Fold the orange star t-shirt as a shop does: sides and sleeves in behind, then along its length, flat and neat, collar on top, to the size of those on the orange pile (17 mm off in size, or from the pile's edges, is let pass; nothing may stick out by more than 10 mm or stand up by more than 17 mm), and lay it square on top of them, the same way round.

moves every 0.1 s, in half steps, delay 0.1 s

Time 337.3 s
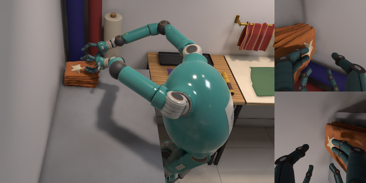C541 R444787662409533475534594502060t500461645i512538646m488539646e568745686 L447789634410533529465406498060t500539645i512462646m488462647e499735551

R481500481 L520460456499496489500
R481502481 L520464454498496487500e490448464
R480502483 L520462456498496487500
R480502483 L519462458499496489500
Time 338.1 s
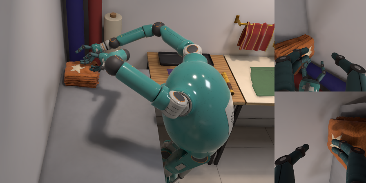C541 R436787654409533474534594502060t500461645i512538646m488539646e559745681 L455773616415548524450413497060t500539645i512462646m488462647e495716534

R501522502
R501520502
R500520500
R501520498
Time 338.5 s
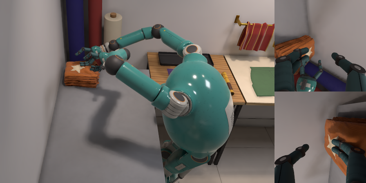C541 R436792655409533475534594502060t500461645i512538646m488539646e559749681 L456773615415548523450413497060t500539645i512462646m488462647e495715534

R501520498
R500520500
R500514500
R500508500
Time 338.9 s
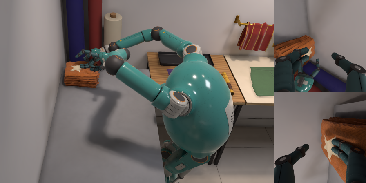C541 R436796654409533474534594502060t500461645i512538646m488538646e559753680 L456773615415548523450413497060t500539645i512462646m488462647e495715534

R500506500
R500506500
R500506500
R500506500
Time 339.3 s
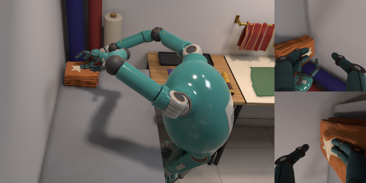C541 R436797654409533475534594502059t500461645i512538646m488537647e559754680 L456773615415548523450413497060t500539645i512462646m488462647e495715534

hold
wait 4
R500500500m500502500
R500488500i500502501
R498476499
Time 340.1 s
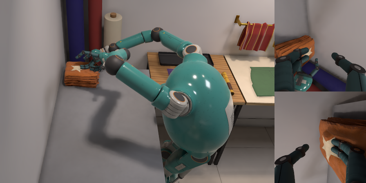C541 R436798654409533475534594502059t500461645i512537646m488537646e559755680 L456773615415548523450413497060t500539645i512462646m488462647e495715534

R498468499m500502500
R500468500
R500466500i500499499m500500501
R501470496m500499500
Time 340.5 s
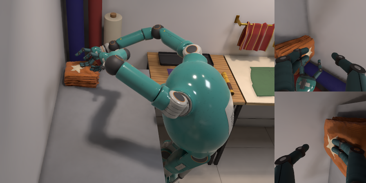C541 R436792654409533475534594502061t500461645i512539647m488539646e559749681 L456773615415548523450413497060t500539645i512462646m488462647e495715534

R512480483m500499500
R521492467
R525500460
R524502461
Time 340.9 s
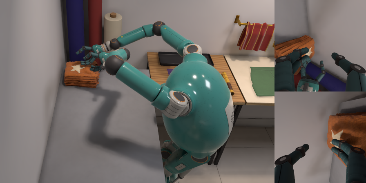C541 R438787651409533475534594502060t500461645i512538646m488538647e560744681 L456773615415548523450413497060t500539645i512462646m488462647e495715534

R515508477
R504516493
R500522500
R500522500
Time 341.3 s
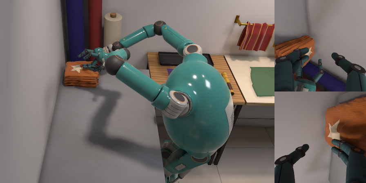C541 R441789645409533475534594502060t500461645i512538646m488538647e561744682 L456773615415548523450413497060t500539645i512462646m488462647e495715534

R500520500
R500520500
R500518500
R500520500
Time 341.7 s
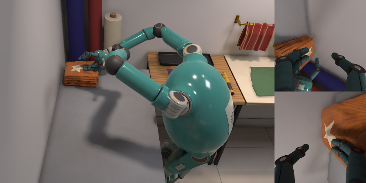C541 R441794645409533475534594502060t500461645i512538646m488538647e561749682 L456773615415548523450413497060t500539645i512462646m488462647e495715534

R500514500
R501508498
R500506500
R500506500
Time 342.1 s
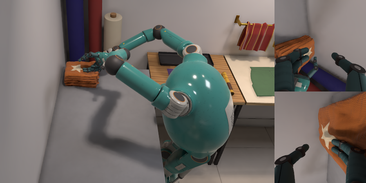C541 R441797645409533475534594502060t500461645i512538646m488538647e561751682 L456773615415548523450413497060t500539645i512462646m488462647e495715534

R500506500i500501501
R500506500
hold
hold
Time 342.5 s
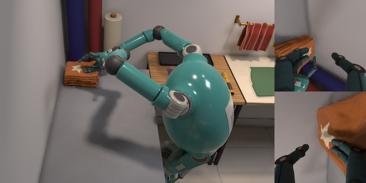C541 R441798645409533475534594502060t500461645i512538647m488538647e561752682 L456773615415548523450413497060t500539645i512462646m488462647e495715534

Ri500501500
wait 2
R500498500
R500488500i500501499
R500476500
R500468500
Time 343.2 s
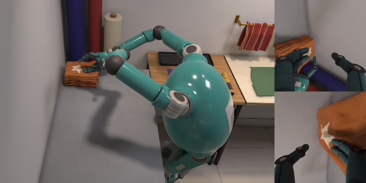C541 R441797645409534475534594502060t500461645i512538647m488538647e561751682 L456773615415548523450413497060t500539645i512462646m488462647e495715534

R498466499e502478501
R498468499e502478501
R500470500
R500482500
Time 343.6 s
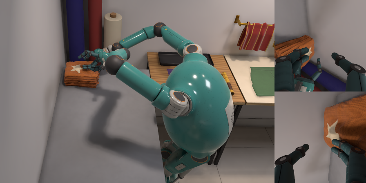C541 R441790645409533475534594502060t500461645i512538646m488538647e561746682 L456773615415548523450413497060t500539645i512462646m488462647e495714534

hold
hold
hold
R510486514499500496500 L500498513
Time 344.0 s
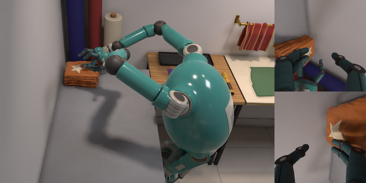C541 R441787645409533475534594502060t500461645i512539646m488538647e561744682 L456773615415548523450413497060t500539645i512462646m488462647e495715534

R521472527501500490500 L503496526499498498500
R527466535501500490500 L505494531499496498500
R527468535502498488500 L503496532499496498500
R525468533502498488500 L503496532499496498500
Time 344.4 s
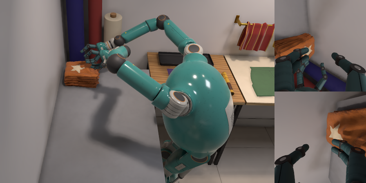C541 R446782651411539475540592502060t500461645i512539646m488538647e564734683 L456772621416549521449414497060t500539645i512462646m488462647e496716538

R523464534502500488500i500499500 L503496530
R525468535502500488500 L503496530498498499500
R525466535502500488500 L503496530496498499500
R525468535502500488500 L503494532497496497500
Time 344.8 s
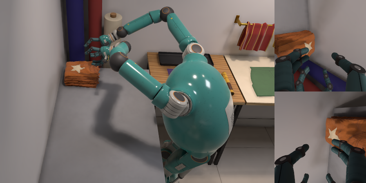C541 R452775658415547475547588503060t500461645i512538646m488538647e568719681 L457771627416551518448415497060t500539645i512462646m488462647e499718545

R524470532501500490500 L503494530
R515482519500500494500 L501498517
L500500506
hold
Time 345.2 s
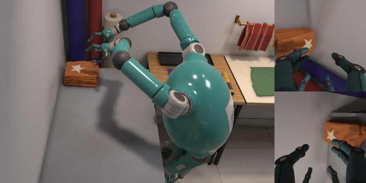C541 R456769664418551474552585503060t500461645i512538646m488538647e571709679 L458770632416552516447415497060t500539645i512462646m488462647e503719550

hold
R518510501501500496500 L517508499501500496500
R535518502500500492500 L535518500500500492500
R541520502501500490500 L541522502500500492500e508496509
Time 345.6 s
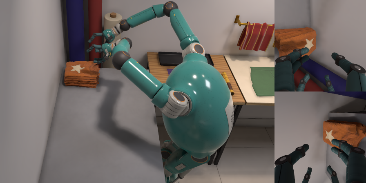C541 R458771664419553475554584503060t500461645i512538646m488538647e572709679 L460772632417554517445417497060t500539645i512462646m488462647e503720550

R541520502501500490500 L541522502500500492500e508496509
R541520502500500492500 L541522502500500492500
R539520502500500492500 L539520502500500492500
R525512501 L525512501500500494500
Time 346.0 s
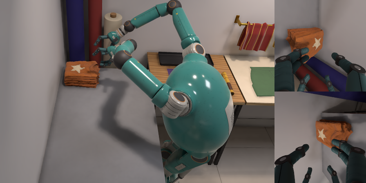C541 R468776664423559475560580503060t500461645i512538646m488538647e577706679 L469777633421559517440420497060t500539645i512462646m488462647e504719552

hold
R500502500501500498500
hold
hold
